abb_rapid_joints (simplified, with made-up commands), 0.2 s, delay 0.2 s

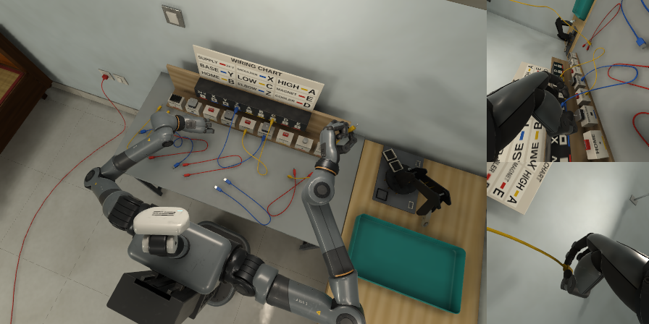R joints -27 101 47 131 21 -41 8, 556 -331 1376, 82 -58 -4, 57 79 23, 1, tips 17 32 108, 25 54 109, 6 45 63, -14 43 56. L joints 8 58 -6 133 69 -59 -41, 536 197 1006, 54 0 -84, -23 96 -15, 15, tips 18 -24 108, 26 -68 109, 6 -43 74, -13 -40 66. Torso joints 647. Base. Camera 95 -193 2108, 31 14 -94, 41 -91 0
T_ROB_R: MoveAbsJ [-27.3,101.0,47.1,131.1,21.0,-40.7,8.3], v10, fine, tool0;
T_ROB_R: g_MoveTo 1.2;
T_ROB_R: Set_thumb [16.9,32.0,107.9];
T_ROB_R: Set_index [24.6,54.3,109.4];
T_ROB_R: Set_middle [5.6,45.1,62.9];
T_ROB_R: Set_ring [-13.6,42.7,56.2];
T_ROB_L: MoveAbsJ [8.0,57.7,-5.7,133.3,68.5,-59.1,-40.5], v10, fine, tool0;
T_ROB_L: g_MoveTo 15.3;
T_ROB_L: Set_thumb [17.7,-24.1,107.7];
T_ROB_L: Set_index [25.9,-68.4,108.6];
T_ROB_L: Set_middle [5.6,-43.5,74.4];
T_ROB_L: Set_ring [-13.1,-40.3,66.4];
Set_torso [646.6];
Set_base [0.0,0.0,0.0];

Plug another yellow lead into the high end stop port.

T_ROB_R: MoveAbsJ [-29.7,91.0,42.9,129.0,14.9,-31.5,4.3], v200, fine, tool0;
T_ROB_R: g_MoveTo 0.0;
T_ROB_R: Set_thumb [19.0,40.2,104.8];
T_ROB_R: Set_index [23.6,45.3,103.3];
T_ROB_R: Set_middle [5.6,45.1,62.8];
T_ROB_R: Set_ring [-13.4,42.2,56.7];
T_ROB_L: MoveAbsJ [8.0,57.7,-5.7,133.3,68.5,-59.0,-40.5], v10, fine, tool0;
T_ROB_L: g_MoveTo 15.4;
T_ROB_L: Set_thumb [17.3,-23.6,108.0];
T_ROB_L: Set_middle [5.6,-43.4,74.4];
T_ROB_L: Set_ring [-13.3,-40.4,65.9];
